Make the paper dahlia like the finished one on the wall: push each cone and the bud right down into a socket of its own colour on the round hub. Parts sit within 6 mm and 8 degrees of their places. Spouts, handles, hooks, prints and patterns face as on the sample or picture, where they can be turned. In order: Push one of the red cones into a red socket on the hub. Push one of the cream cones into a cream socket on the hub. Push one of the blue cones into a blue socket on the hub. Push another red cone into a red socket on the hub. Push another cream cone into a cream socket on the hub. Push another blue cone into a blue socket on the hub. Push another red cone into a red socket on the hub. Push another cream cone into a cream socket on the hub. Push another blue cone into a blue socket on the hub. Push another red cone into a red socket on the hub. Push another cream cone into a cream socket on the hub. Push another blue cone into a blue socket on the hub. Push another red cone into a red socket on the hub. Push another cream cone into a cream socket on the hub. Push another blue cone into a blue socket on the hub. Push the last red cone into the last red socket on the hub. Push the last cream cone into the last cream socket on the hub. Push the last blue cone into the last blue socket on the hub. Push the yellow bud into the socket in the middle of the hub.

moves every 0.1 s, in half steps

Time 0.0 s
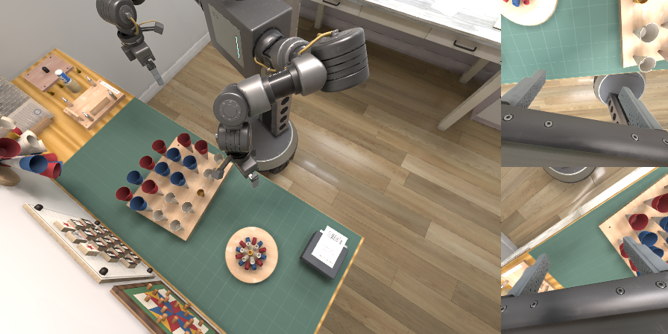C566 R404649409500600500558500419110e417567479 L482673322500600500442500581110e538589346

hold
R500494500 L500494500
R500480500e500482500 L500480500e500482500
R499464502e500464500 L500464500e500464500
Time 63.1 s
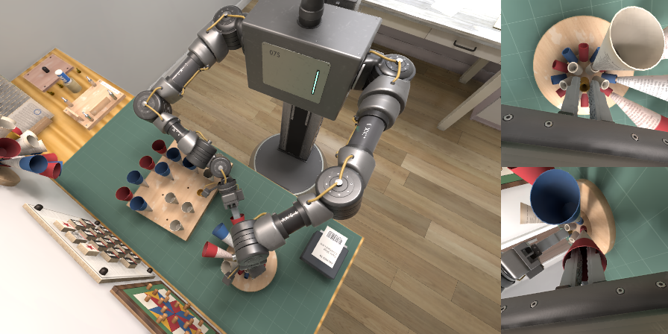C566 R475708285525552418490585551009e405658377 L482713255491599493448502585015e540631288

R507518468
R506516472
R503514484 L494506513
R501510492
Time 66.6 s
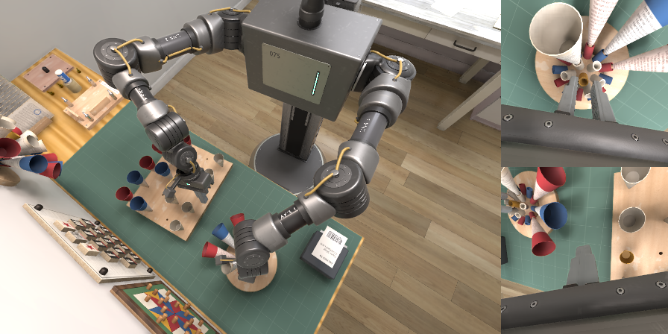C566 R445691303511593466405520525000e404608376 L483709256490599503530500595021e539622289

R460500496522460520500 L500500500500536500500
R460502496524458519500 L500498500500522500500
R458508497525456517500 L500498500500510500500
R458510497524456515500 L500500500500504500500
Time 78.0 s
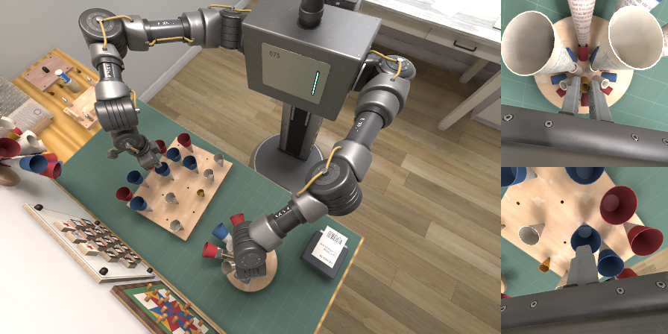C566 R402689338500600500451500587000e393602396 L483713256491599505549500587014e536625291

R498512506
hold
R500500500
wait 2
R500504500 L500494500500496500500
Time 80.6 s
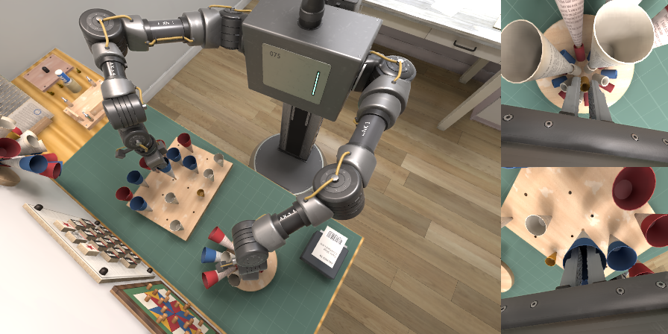C566 R410688335502600492452508588009e393602397 L482713256490600499498501600014e539627289

R578472477470508489500e486500531
R578484477466508487500
R577494474464508487500
R576500470465508485500
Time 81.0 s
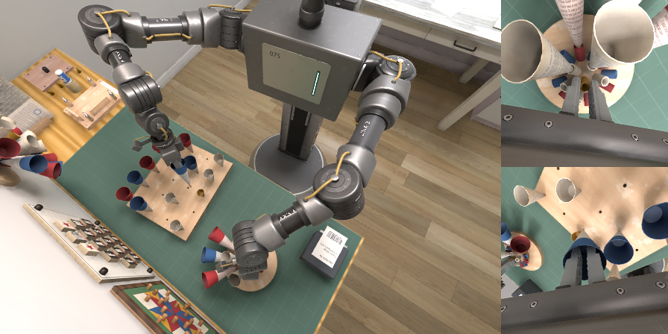C566 R427684330509594468459533585009e390604403 L482713256490600499498501600014e539627289

R575504467467508486500
R574510465467508486500
R572516464466506483500e496548485
R571522461466506483500e495558482
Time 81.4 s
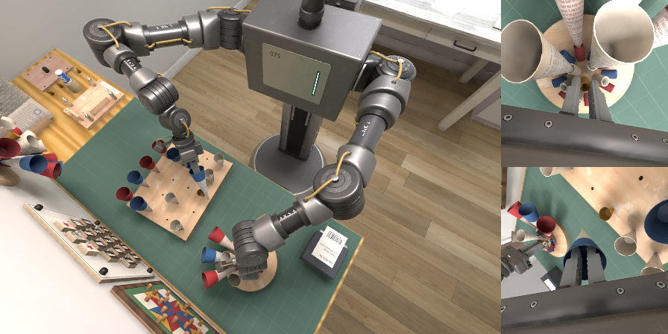C566 R444686323516582445469557576009e388613401 L482713256490600499498501600014e539627289

R570528459466506483500e499574471
R571534452466506483500e503590469
R568538449467504486500
R565542441471504487500
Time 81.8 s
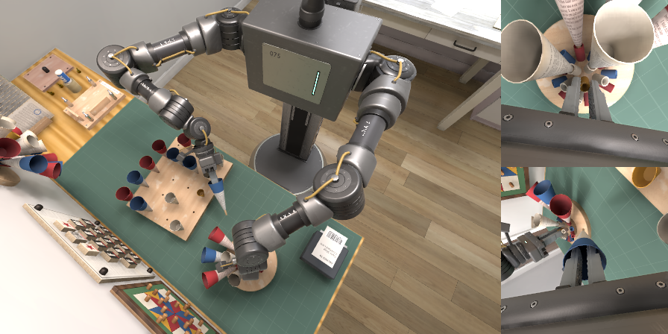C566 R459693313522564426480577561009e389631394 L482713256490600499498501600014e539627289

R562542433475504487500
R551542428483502493500
R539540432493502497500
R523532447e529530463
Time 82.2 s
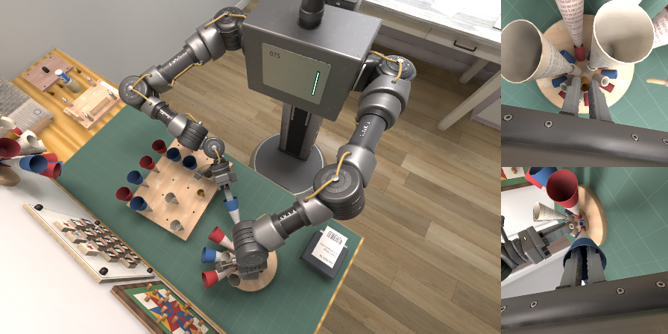C566 R470701298524553419487585551009e396650385 L482713256490600499498501600014e540627289

R512522468e519514478
R505512485e508510491
R500504496e503504497
hold
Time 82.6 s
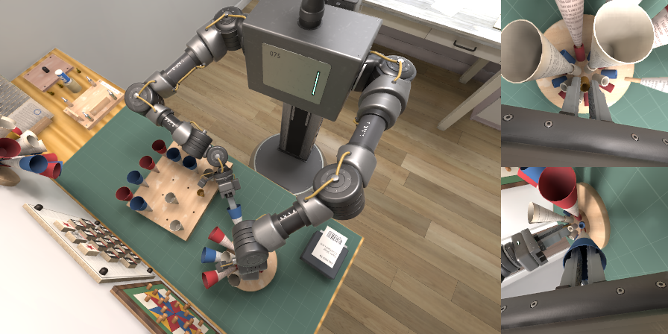C566 R472704294524553419487585551009e399653382 L482713256490600499498501600014e540627289

hold
R496500498498498499500
R493500497498496499500
R489502495500494500500
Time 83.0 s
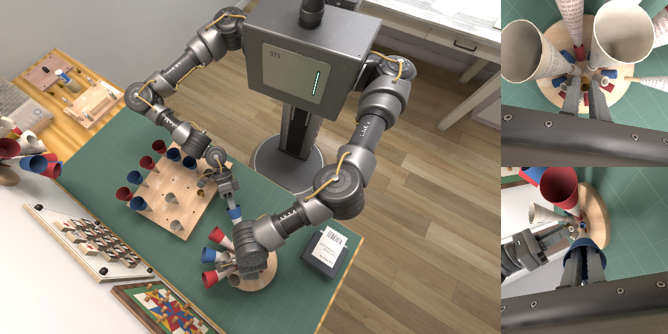C566 R471704293525552418486585550009e398653383 L482713256490600499498501600014e540627289

R490500493501492498500
R491502492501490498500
R491502492501490498500
R491502492501492498500
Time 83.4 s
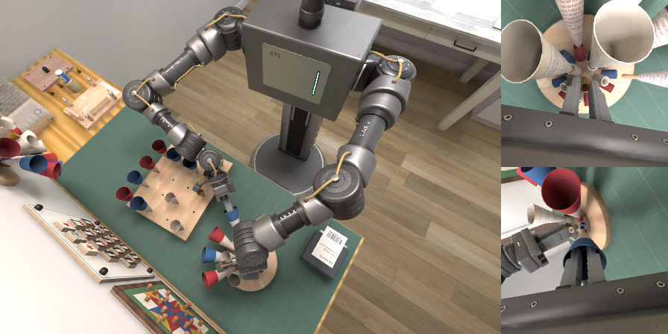C566 R469704291532552421484585550009e397652384 L482713256490600499498501600014e540627289

R492504492499494497500
R498506490
R503508488500498500500
R506508485
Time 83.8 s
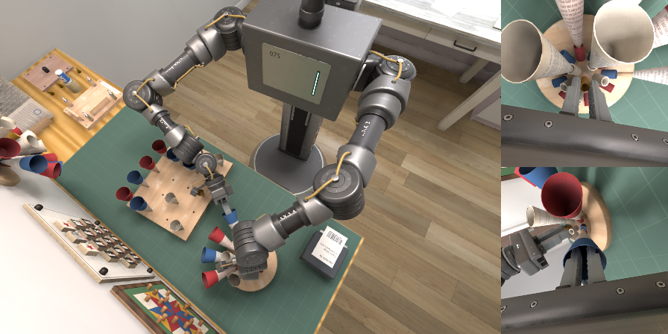C566 R469706289535552422483586549009e397653384 L482713256490600499498501600014e540627289

R507510483
R507510483
R507510483
R506508485
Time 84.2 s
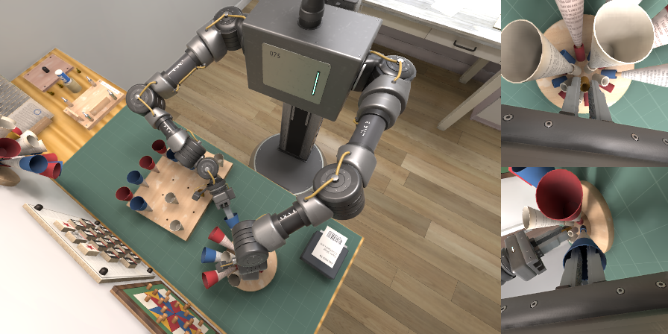C566 R470708286535552422483585549009e400654381 L482713256490600499498501600014e540627289

R506506487
R505504489
R506506487 L498504504
R507508483
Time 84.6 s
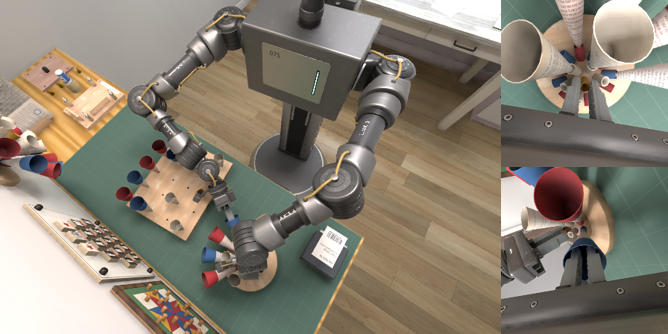C566 R471708285535552422483585549009e401655380 L482713256490600498498501600014e539627289

R510510478
R511512474
R512514472 L498504506
R515516471e519504478 L497504507504502502500
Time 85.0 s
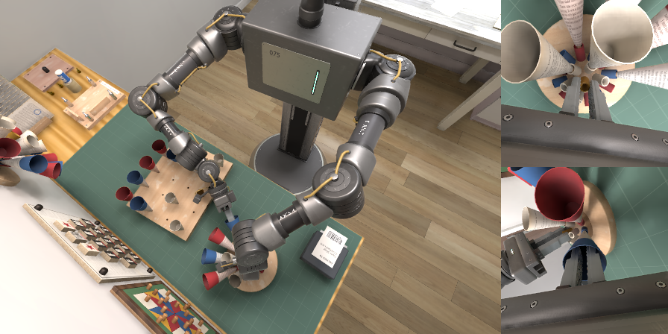C566 R471708284535552422483586549008e402655379 L483713256491600498497502600014e540627289

R515518471
hold
hold
R508514486 L491504511
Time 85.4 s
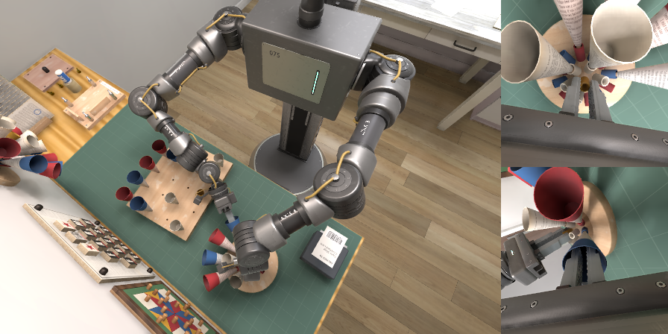C566 R471708283535551421483586549009e402654378 L483713255490600497497502600014e540627289

R504510495
R501506503
R499502508503498499497
R497502512 L493504510
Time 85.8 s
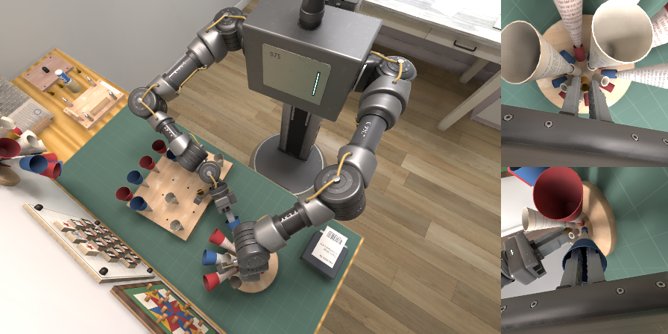C566 R471708283535552422483586549003e401654379 L483713255490600499497501600014e540627289

R496500509500500500497 L493504510
R496498505
L495504507
R500500500
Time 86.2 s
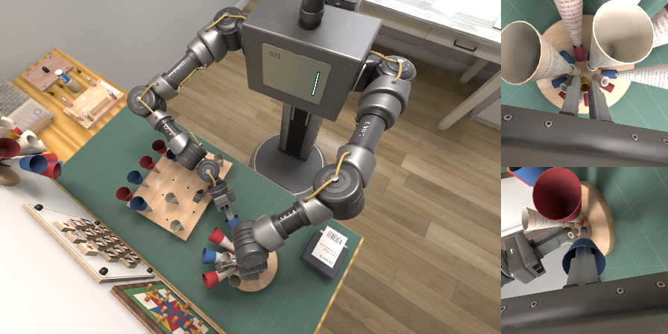C566 R471708285535551422483586549000e401654380 L483713256490600499498501600014e539627289

hold
R502500501 L498504504
hold
R500500500
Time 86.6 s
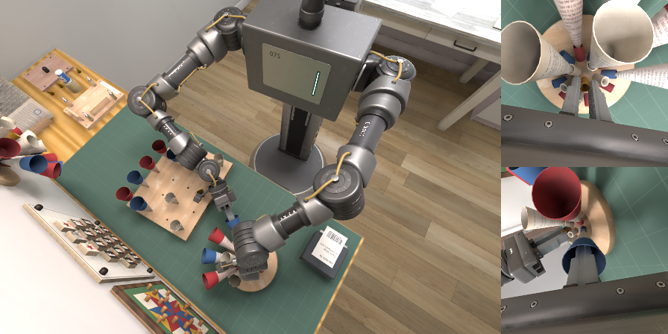C566 R471708285534552422483586549000e401654380 L483713256490600499498501600014e540627289

hold
hold
R495494511
R489484526
R478472545
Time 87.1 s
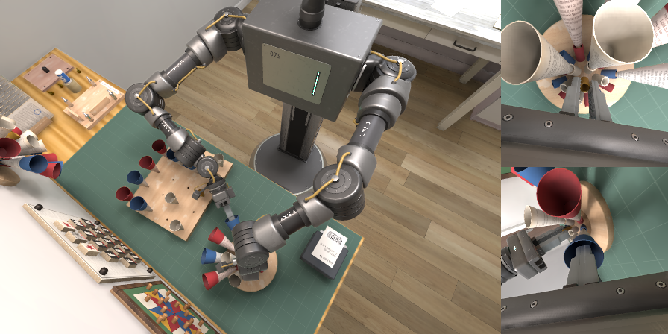C566 R469706288534552422483586549000e399653382 L483713256490600499498501600014e540627289

R469464561502498501500
R460462576506496507500e456448557
R454468585511492516500e462430553
R452472584518488523500
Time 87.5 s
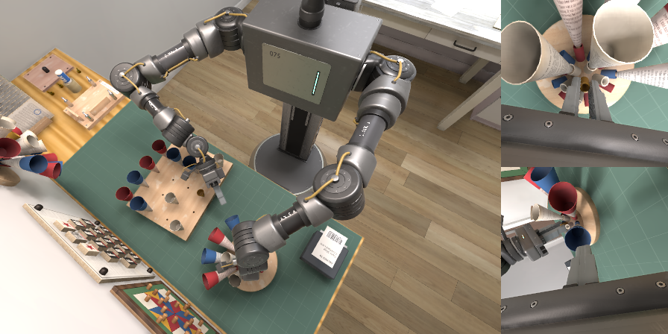C566 R460698305533558426474581553000e390643394 L483713256490600499498501600014e540627289

R455478579523486527500
R455480574526484531500
R455482572526482531500
R454484571527482529500
